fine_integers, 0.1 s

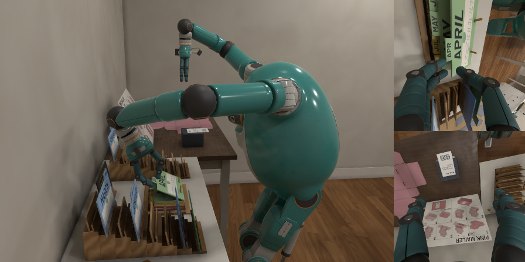R 386 -343 368, 1 0 -100, 0 100 0, 126, tips 0 -75 146, 12 74 147, -12 74 147. L 441 285 116, -48 -9 -87, -86 -12 49, 17, tips 0 2 142, 12 -33 151, -12 -30 150. Base. Camera 285 1313 576, 2 -96 -28, -100 -3 1
38640,-34250,36764,-29,31354,-39,12610,0,-7490,14558,1151,7364,14673,-1152,7364,14673,44093,28530,11628,20478,-17764,-4447,1699,0,233,14173,1151,-3319,15062,-1152,-3033,14997,0,0,0

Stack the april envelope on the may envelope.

38646,-34295,36748,-26,31353,-50,12610,0,-7487,14559,1152,7360,14675,-1152,7360,14675,41970,31298,13262,21447,-18629,-3202,1470,0,299,14175,1151,-2819,14962,-1152,-3011,14999,-2,-5,0
